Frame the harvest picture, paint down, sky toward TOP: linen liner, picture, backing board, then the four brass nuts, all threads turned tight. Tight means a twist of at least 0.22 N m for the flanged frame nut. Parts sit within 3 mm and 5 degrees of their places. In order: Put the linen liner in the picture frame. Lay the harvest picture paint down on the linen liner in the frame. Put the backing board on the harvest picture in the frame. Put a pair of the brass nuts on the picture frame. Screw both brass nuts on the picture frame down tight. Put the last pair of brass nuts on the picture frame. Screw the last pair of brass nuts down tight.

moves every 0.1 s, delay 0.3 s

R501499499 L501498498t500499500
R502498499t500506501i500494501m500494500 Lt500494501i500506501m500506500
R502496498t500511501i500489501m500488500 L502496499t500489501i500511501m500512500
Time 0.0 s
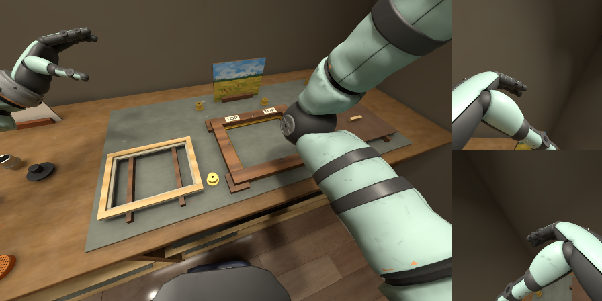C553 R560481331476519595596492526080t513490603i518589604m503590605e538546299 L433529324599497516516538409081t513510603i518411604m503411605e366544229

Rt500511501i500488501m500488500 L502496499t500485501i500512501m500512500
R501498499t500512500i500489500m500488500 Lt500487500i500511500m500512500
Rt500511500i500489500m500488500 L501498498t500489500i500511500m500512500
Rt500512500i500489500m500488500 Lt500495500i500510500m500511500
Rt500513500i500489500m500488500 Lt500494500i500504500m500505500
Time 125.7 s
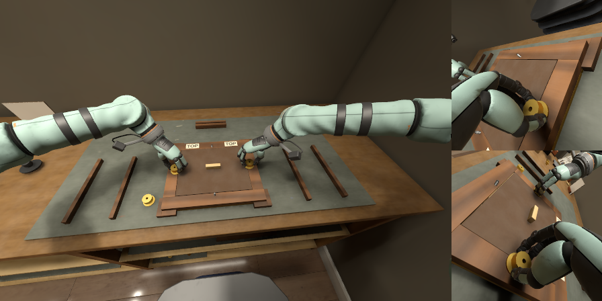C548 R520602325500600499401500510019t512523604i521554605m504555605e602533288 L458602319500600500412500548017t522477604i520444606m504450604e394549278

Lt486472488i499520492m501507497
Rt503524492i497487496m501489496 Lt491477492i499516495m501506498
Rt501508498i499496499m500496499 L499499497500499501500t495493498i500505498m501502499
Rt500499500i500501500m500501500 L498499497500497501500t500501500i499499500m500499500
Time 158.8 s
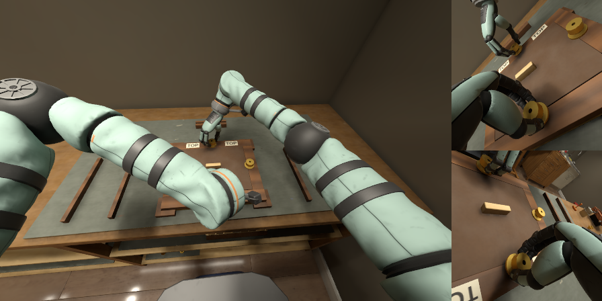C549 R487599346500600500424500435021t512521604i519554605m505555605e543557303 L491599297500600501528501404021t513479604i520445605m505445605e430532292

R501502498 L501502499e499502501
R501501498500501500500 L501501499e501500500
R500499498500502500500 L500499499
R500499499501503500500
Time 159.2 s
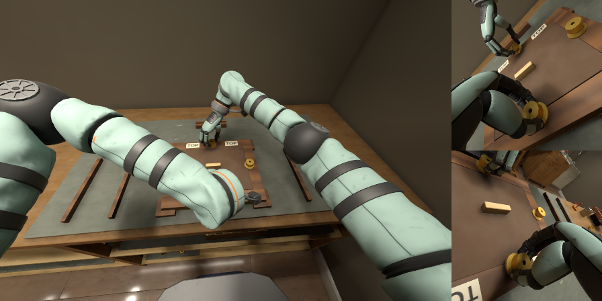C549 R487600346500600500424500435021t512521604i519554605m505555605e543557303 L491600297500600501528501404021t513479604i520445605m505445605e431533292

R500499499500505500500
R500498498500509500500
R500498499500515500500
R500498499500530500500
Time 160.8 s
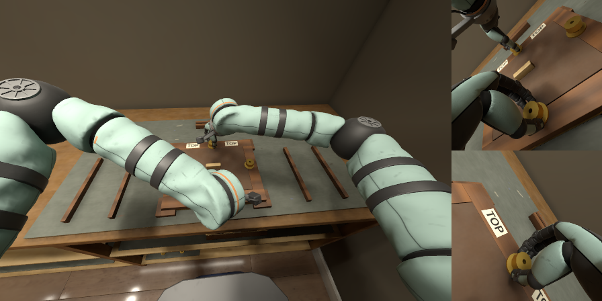C549 R487601346499600499478501597021t511522604i519555605m505556605e565552305 L491601297500600501528501404021t513479604i520445605m505446605e431532292

R501498498500551499500
R501498498500546499500
R501499498500540499500
R500499497500533499500e460479487
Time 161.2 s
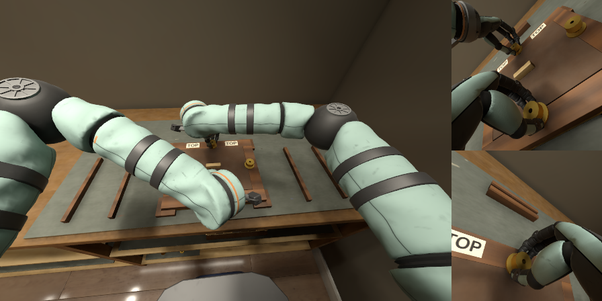C549 R487601346499600500553501585021t512522604i520555605m505555605e546545304 L492600297500600501529501404021t513479604i520445605m505446605e431532292

R501498498500519500500
Re489492496
hold
hold
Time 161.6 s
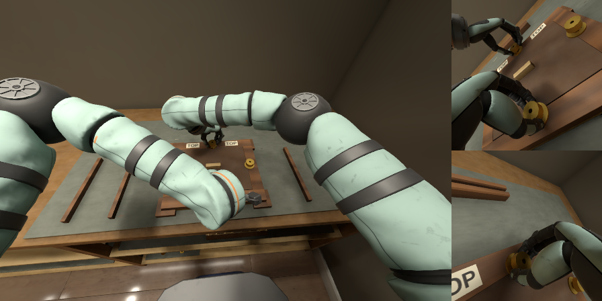C549 R487601346500600500586500552021t512522604i520555605m505555605e532538300 L492600297500600501529501404021t513479604i520445605m505446605e431532292

Rt501508498i499495499m500495498 L500499499500501500500
R500498498500498500500t500502500i500499500m500499500 L500499499500502500500
R500498498500496500500t500499500i500501500m500501500 L501499499500503500500
R500498498500495500500t500499500i500501500m500502500 L500499499500505500500
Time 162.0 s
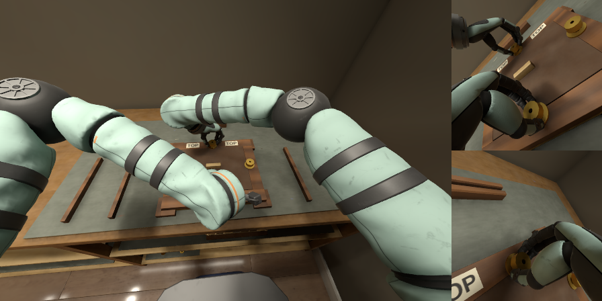C549 R487601346500600500586500551021t512522604i520555605m505555605e531537300 L491600297500600501528501404021t513479604i520445605m505446605e431532292

R500498498500492500500t500498500i500502500m500502500 L500499499500508500500
R501498499500485500500t500497500i500502500m500502500 L501499499500515500500
R501499499499470500500t500496500i500503500m500503500 L501500498499532500500
R500499499499456500500t500498500 L500500498499549499500
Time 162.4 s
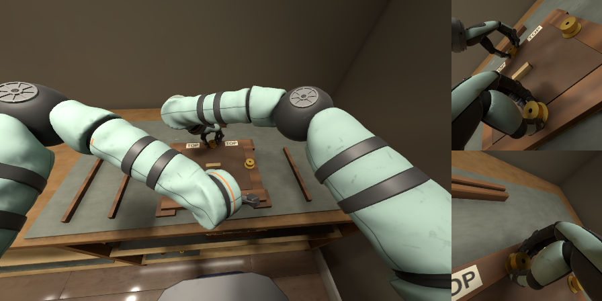C549 R487600346500600500583500556024t512520604i520557605m505557605e532537300 L491600297500600500522500402021t513479604i520445605m505446605e429534292

R500499499500450500500i500502500m500503500 L500500498500557499500
R501498498500448500500t500499500i500502500 L500500498501559500500
R501498498500448500500 L501500498500560500500
R501498499500448501500 L501500498500559499500
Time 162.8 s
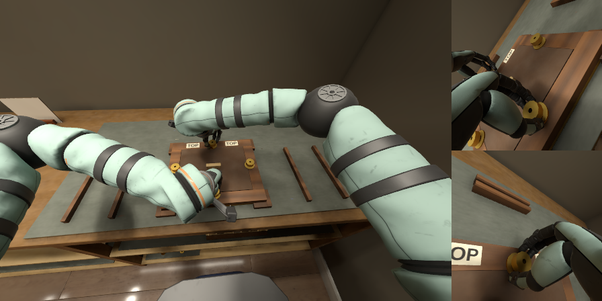C549 R487601346500600499544501590030t512517604i520560605m505560605e544537303 L492601297500600499467499405021t513478604i520444605m505445605e414545289

R501498500500449501500 L500499498499558499500
R501499500500450501500m501500500 L500499499499557499500
R501499499500450500500 L500499499499557499500
R500499499499449500500 L500499498499558499500
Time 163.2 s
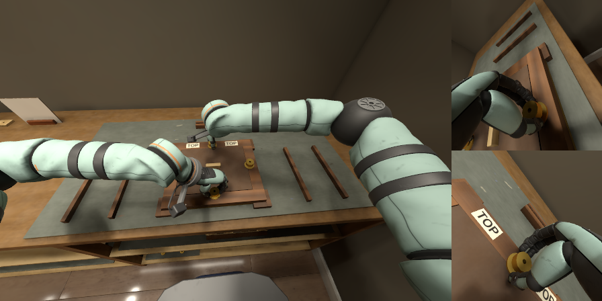C549 R487600346501600500459500591032t512517604i520562605m505562605e568545304 L491601297498600500403498476021t513478604i520444605m505444606e398551280

R500499500499448501500 L500499498499559500500
R499499500499448501500 L500499498499559500500
R499498499500448500500 L500499498500559500500
R499498498500448500500 L499499498500556500500
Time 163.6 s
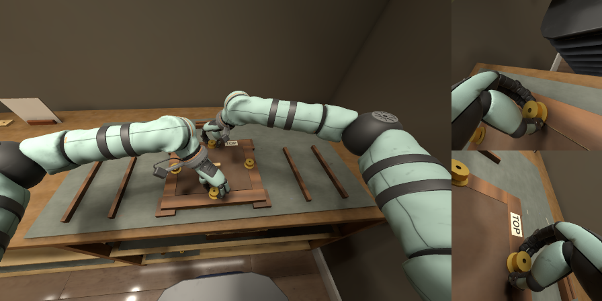C549 R487601346501600500407501537032t512517604i520562605m506562605e572552303 L491601297499600501419499559021t512478604i520444605m505444605e407556286

R499498497500449501500 L499499498500536501500
R499498498500452500500 L499499498500514501500
R498498498501466499500
R498499497501486499500
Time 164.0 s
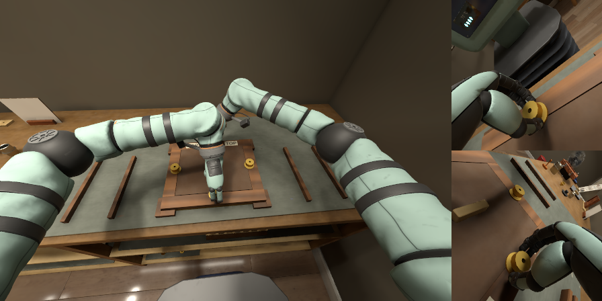C549 R487600346500600500408500461033t512517604i520562605m506562605e556558304 L491601297500600500481500598021t513478604i520444605m505445605e424554291

L500499499501499500500
R502498498500500499500 L500499499
R501498498
hold
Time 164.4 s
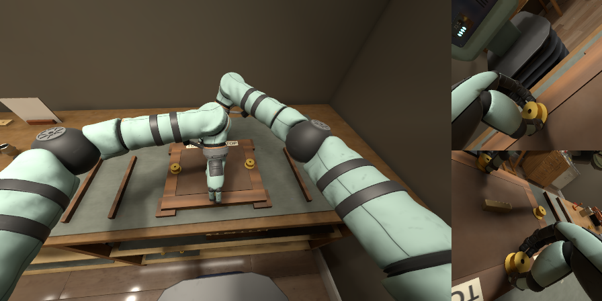C549 R487601346500600500424500435033t512517604i520562605m506562605e544556303 L492601297500600500484500599021t512479604i520445605m505445605e425554292

Rt501501500i500499500m500498500 Lt500488497i500506498
Rt501505500i500495500m500495500 L499499499500499500500t500495499i500503499m500503499
R500498497501502500500m500495500 L499499499500498500500t500501500i500499500m500499500
R500498497501503500500i500495500m500495500 L499499499500497500500
R501498498500504500500t500499500i500495500m500494500 L499499499500496500500t500502500i500498500m500498500
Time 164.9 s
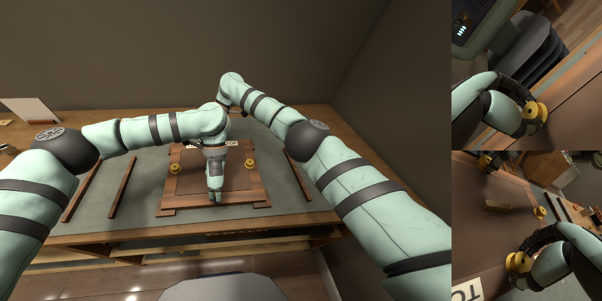C549 R487601346500600500424500435032t512517604i520561605m506561605e543556303 L492601297500600500483500599021t512479604i520445605m505445605e425554292

R500498498500507500500i500495500m500499500 L500499499500493500500t501502500i500498500m500498500
R500499498500512500500t500501500i500499500m500499499e513508500 L500498499500488500500t501504500i500496500m500496500
R501499498500525500500t501507499i500499499m499497498 L500498499500473500500i500495500m500494500
R501499499500541500500t501512498i499496499m499494498 L500499499500455500500t500502500m500496500
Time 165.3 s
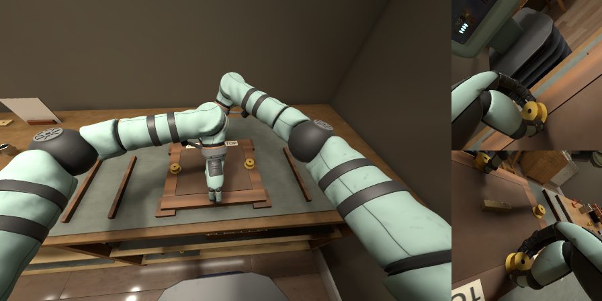C549 R487600346500600501422501438024t513519604i520556605m506556606e545556304 L491601297500600500479500598025t512481604i520443605m505443606e424554291

R501499499500550500500t501513497i499494498m499494498 L500499499500444500500i500498500
R501498498500552501500t501512497i499493498m500493498 L500499499500442500500
R500498498501552501500 L499499499501441500500
R500499498500552501500t502511497 L500498499501441499500
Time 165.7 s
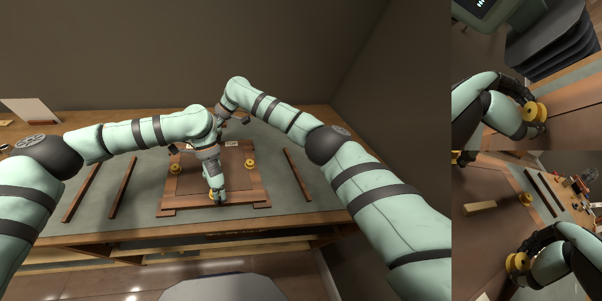C549 R487601346502600500402502481022t512521604i520555605m505555605e564560304 L491601297499600500433499574033t512484604i520438605m505438606e410557286

R501498498500551501500 L500498499500442499500
R501498498500550501500 L500498498500444499500e494490497
R500499498500551500500 L501498498501444499500
R500498498501552500500 L502498499501442499500
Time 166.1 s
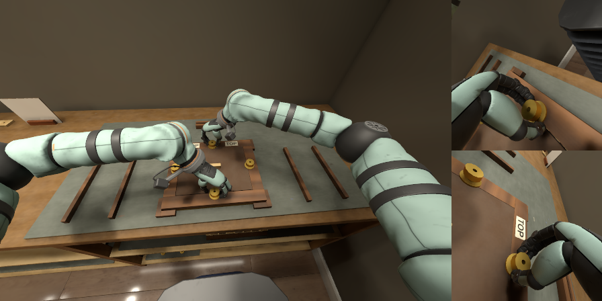C548 R487601346501600500412501548021t511521604i520555605m505555605e573555303 L491601297498600500400498506034t512484604i520438605m505438606e399553281

R500498499501553500500 L501498499500441500500
R500498499500553500500 L501498499500441500500
R501498498500553499500t504511498i498493498 L501498499501441501500
R501499498500552498500 L500498499501441501500
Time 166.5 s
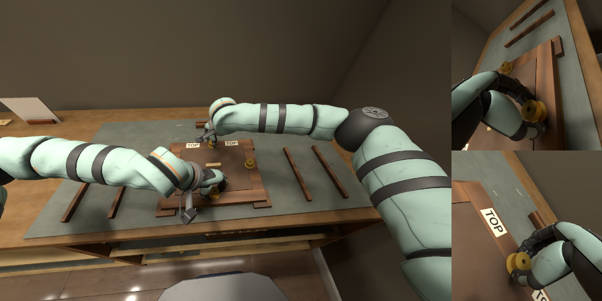C549 R487600346500600499479501598021t511522604i521555605m505555605e562546305 L492601297500600499439499421034t512484604i520438605m505438606e406548285

R500498498501552499500 L500497499502456502500
R500498498501553499500e444489487 L500497499501480502500
R499498498500539499500e455490487
R498498498500517499500 L498499499
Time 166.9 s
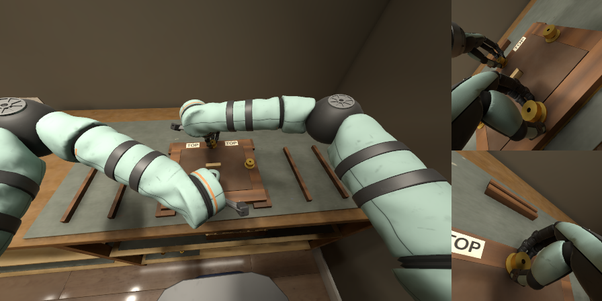C549 R487601346499600499555501584021t513521604i520555605m505555605e542540303 L492601297502600500519499402034t512484604i520438605m505438606e429533292

hold
hold
Rt501510497i499493498 Lt500499500m500501500
Rt500505499i499497499m500497499 L500498499501501500500t500494500i500505500m500506500
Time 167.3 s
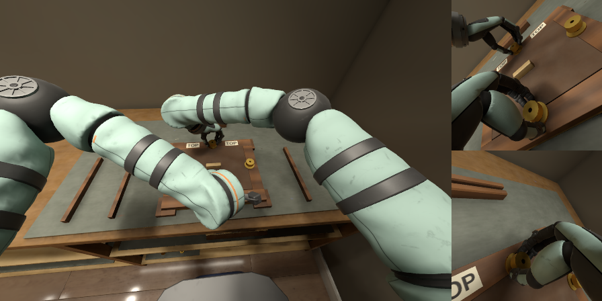C549 R487601346500600500586501551021t513522604i520556605m505555605e531537300 L492601297501600500529500404034t512484604i520438605m505438606e431531292

R500498499500498500500t499500500i500501500m500501500 L501498499500502500500
R500498499500496500500t500499500 L501499499500503500500i500505500m500506500
R500498499501495500500t500498500i500501500m500502500 L500499499500505500500t500501500i500505500m500506500
R500498499500492500500t500498500i500502500m500502500 L500499499500509500500i500505500m500501500
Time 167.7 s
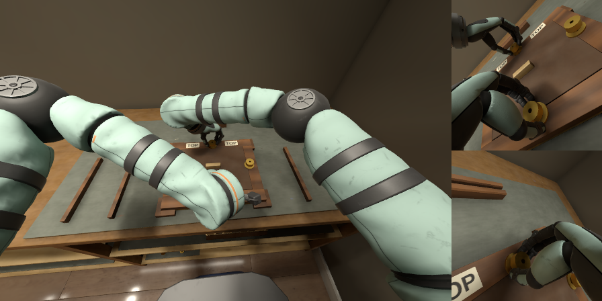C549 R487601346500600500586500552021t513521604i520556605m505555605e531537300 L491600297500600501528501404029t512482604i520440605m505441606e431532292

R500498499500486500500t500496500i500503500m500503500 L500499499500515500500i500503500
R500499499500470500500i500504500m500506500 L501499498500532500500t501494499m500504498
R501499499500456500500m500506499 L501499498500549500500t501488498i499504499m500506498
R501498498500450500500m500503499 L500499498500557500500t501485497i499506498m500508497
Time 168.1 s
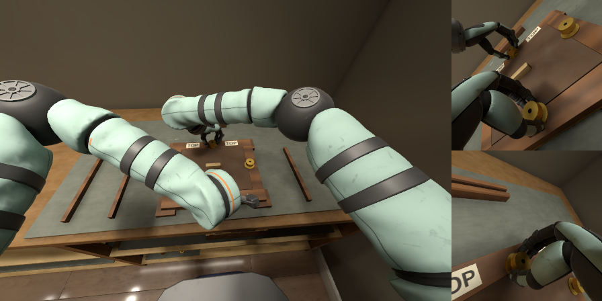C549 R487600346500600500579500561026t513519604i520558605m505558606e535537301 L492600297500600500517500401025t512482605i520445606m505444606e426535291

R501498498500448500500 L500499498500559500500i499507498
R501498499500449500500m500499500 L501499499500558499500t500488497
R501498499500450501500 L501499499500557499500m500508497
R501499499500451501500 L500499499500556499500e489504493
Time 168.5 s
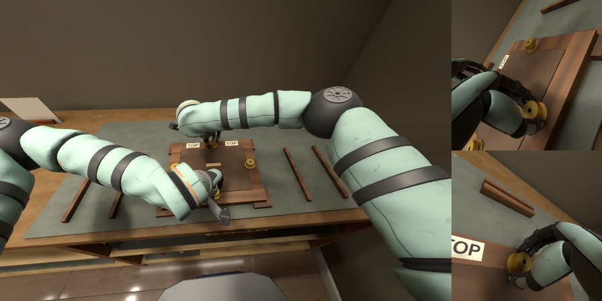C549 R487601346500600500526500597033t513517604i520562605m505563605e555541305 L492601297499600499447499415021t513478604i520444606m505445606e404549284

R501499499499451500500 L500498499500556499500
R501499499499450500500 L501498499499557499500
R500499500499448501500 L500499499499558499500
R500499500500448501500 L500499498500559499500
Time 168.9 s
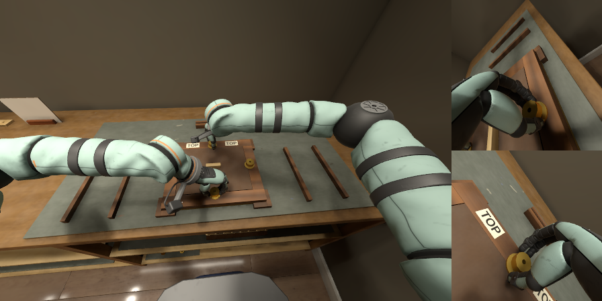C549 R487600346501600500460500592033t513516604i520562605m505563605e567546304 L492601297499600500403499474021t513478604i521444606m505445606e398550280

R500499500500449501500 L500498498500559500500
R500499499499448500500 L500498498500559500500
R500498498499447500500 L500498498500557500500
R499498498500449501500 L500498498501539500500
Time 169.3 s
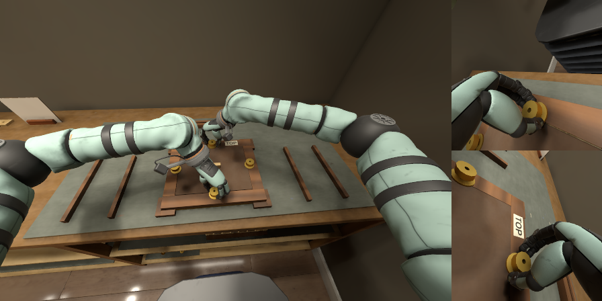C549 R487600346501600501404501529033t513516604i520562605m505562605e571555303 L492601297500600500425500566021t513478604i521444606m505445605e412556287

R498497498501452500500 L499498499501515500500
R499498497501465499500 L499498498501503501500
R499499497501484499500 Lt498488497
R501499497500496499500
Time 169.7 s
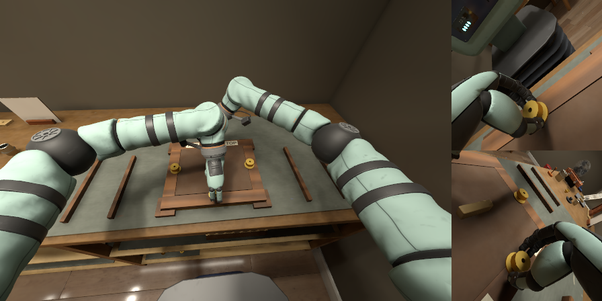C549 R487600346499600500411499454033t513516604i520562605m505562605e550557304 L492600297501600500483500598021t514478604i521444606m505445605e424554291

L500498499
hold
hold
hold
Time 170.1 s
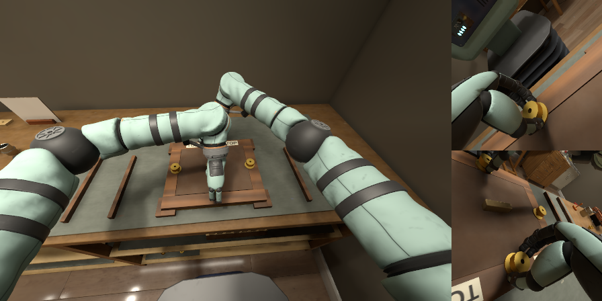C549 R487600346500600500424500435033t513516604i520562605m505562605e543556303 L492601297500600500483500599021t513478604i521445606m505445605e425553292

hold
L499498499
hold
hold
R500498498501501500500t500503500i500497500m500497500 L499498499500499500500t500491498i499504499m500505498
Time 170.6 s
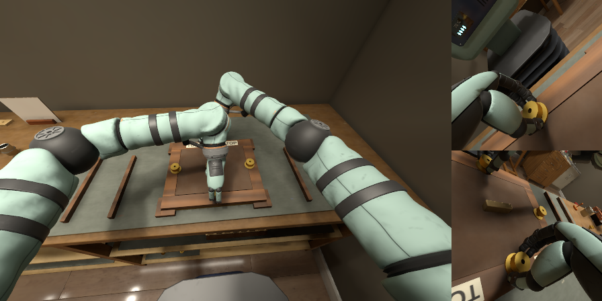C549 R487600346500600500424500435033t513516604i520562605m505562605e543556303 L492601297500600501483499599021t513478604i521445606m505445605e425553292

R500498498501502500500t500505500i500495500m500496500 L499498499500498500500t500497500i500501500m500502500
R501498497500503500500i500495500m500496500 L499498499500497500500t500501500i500499500m500499500
R501499497500505500500t500504500i500495500m500496500 L500498499500495500500t500502500i500499500m500499500
R500499498500508500500t500504500i500495500m500496500 L500498499500492500500t500502500i500498500m500498500
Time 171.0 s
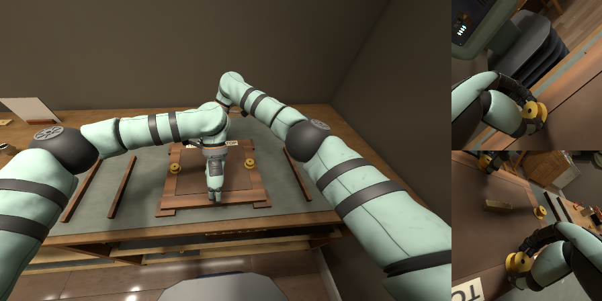C549 R487600346500600501423501436031t513517604i520561605m505561605e544556303 L492600297500600501482499598021t512478604i520445606m505445606e424554292

R500499498500514500500t500499500i500495500m500496500 L499499499500485500500t500503500i500498500
R500498498500530500500i499500500m500496500e534512500 L499499499500467500500t500505500i500494500m500494500
R500498499500545500500t500502500i499498500m501500500 L500499499500451500500t501503500m500495499
R501498499500551501500t501509498i499496499m500499499 L501499499500443500500i499497500
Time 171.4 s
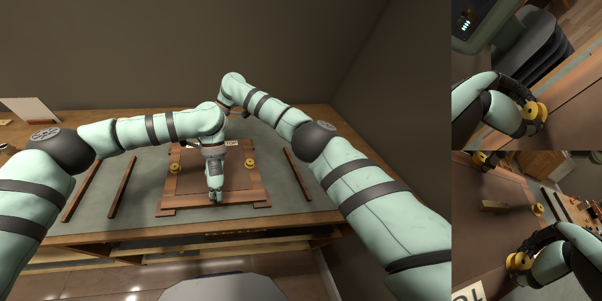C549 R487600346501600501417501444023t513520605i520556606m505557605e551557304 L492600297500600501472499596026t512481605i521443606m505442606e421554291

R501499499501552501500t502514497i499493498m500496498 L500499499500441499500
R501499499501552501500t502515496i499492497m499493497 L500498499501441499500
R500498499500552501500 L500498499501442499500
R500498499500551501500i499491498 L500498499500443499500m500501500
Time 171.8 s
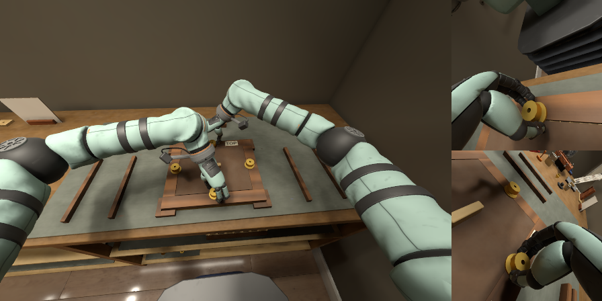C549 R487600346502600500400502497023t512520605i520555606m506557605e566560303 L492601297498600500421499561034t512484605i521438606m505438605e409556286

R501498499500550501500i499492498 L500499498500444499500
R501498499500551501500 L501499498500443499500
R501498499500552500500 L501498499500442499500
R501498499501553499500 L501498499501441500500
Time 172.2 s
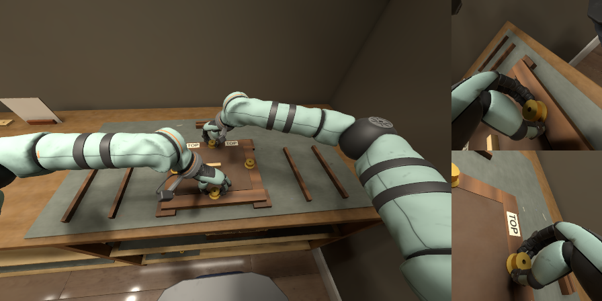C549 R487601346501600500427501568020t511522604i520555605m505556605e573552303 L491601297499600500402499478034t513484605i520438606m505437605e398549281

R501498499501553499500 L501497499501441501500
R501498499500552499500 L502498499501441501500
R501498499500552499500 L501498500501444501500
R501498498500553499500 L500497500502463502500
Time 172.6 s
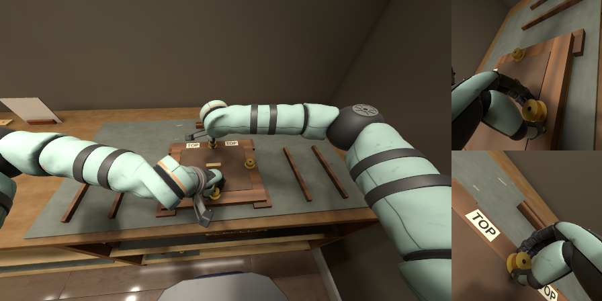C549 R487601346499600499495501600020t512522604i521555606m505556605e561547305 L491601297500600499454499411033t513484605i520438606m505438605e407546286

R501498498500550499500e447486486 L500497499501486502500
R500498498500532499500 L500498499500497501500
R500497498501512500500
R501498498
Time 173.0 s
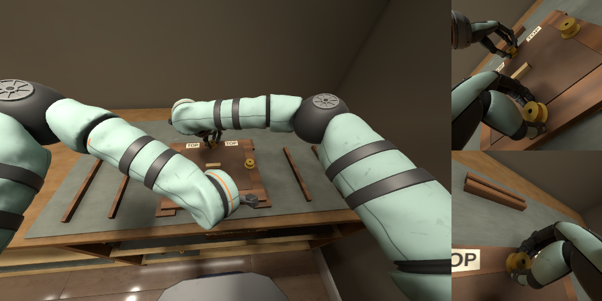C549 R487601346500600499574501567020t513522604i521555606m505555604e534539301 L491601297501600501528501404033t513484605i520438606m505438605e431531292

hold
R500498498500500500500 L500499498
hold
Rt502507499i499495499m500497499 Lt500494500i500507500m500505500
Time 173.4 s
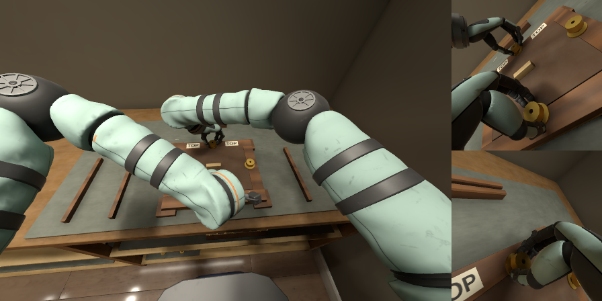C549 R487601346500600500586500551020t512522604i521555606m505555604e531538300 L492601297500600501529501404033t513484605i520438606m505438605e432531291

R501498498500498500500t500501500i500499500m500499500 L501498499500501500500
R501498498500497500500t500499500i500501500m500501500 L501498499500503500500i500507499m500505500
R500498498500496500500t500498500i500502500m500502500 L500499499500504500500t500500499i500507499m500505500
R500498499500494500500t500498500i500502500m500502500 L500499499500506500500i500502499m500505500
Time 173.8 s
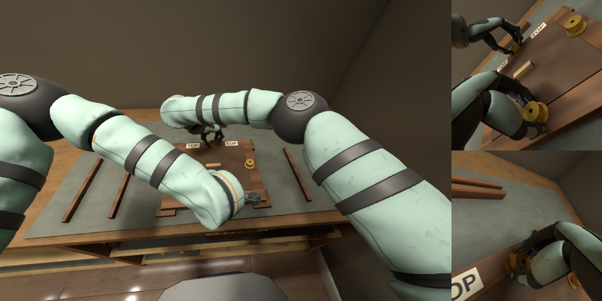C549 R487601346500600500586500551021t512522604i521555606m505556605e531538300 L491601297500600501529501404029t513482605i520441606m505440605e431531291

R501498499500490500500t500497500i500502500m500502500 L500499499500510500500m500505500
R501499499500480500500t500497500i499506499m500505500 L501499498500521500500i500502500m500501500
R500499499500464500500i499505499m500504500 L501499498499540500500t500494499i499504499m500501499
R500499499500453500500 L501499498499553500500t501489499i499507499m500504498
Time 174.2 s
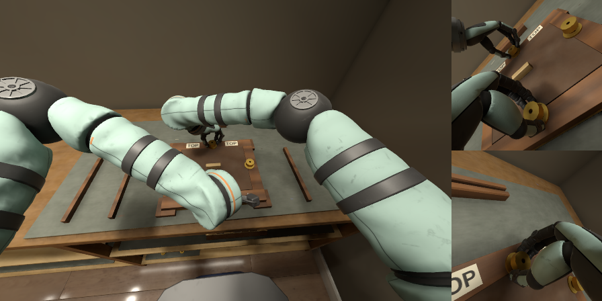C549 R487601346500600500581500558025t512520604i521557606m505558605e534538301 L491601297500600500521500402024t513481604i520445606m505446605e428533292

R501498498500449500500e548511507 L501499498500558499500t501486497i499509497m500507497
R501498498500449500500 L501499498500559499500
R501498498500449501500 L500499498500558499500t500489497
R502498499499450501500 L500499498500557499500
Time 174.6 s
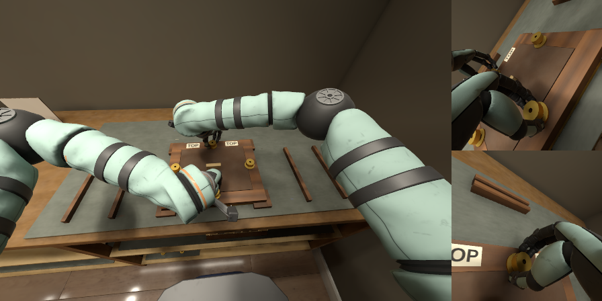C549 R487601346500600500537500593032t512517604i520562605m505562605e552540305 L492601297499600499459499409022t513479604i520444606m505446605e407548286

R501498499499451500500 L501499498500556499500
R500499499500450500500 L500499498500556499500e507512504
R500499499500449501500 L500498498499557499500
R500499500499449501500 L500498498499558500500
